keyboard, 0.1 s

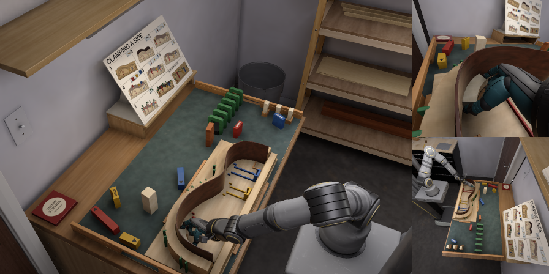R -57 1056 628, -55 81 -21, -37 0 93, 45, tips 12 0 104, 12 78 105, 6 36 62. Base. Camera 1105, 0 69 72, 100 -1 0

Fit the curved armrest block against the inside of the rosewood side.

> f1 x15 thumb 1 5 0 index 0 -3 0
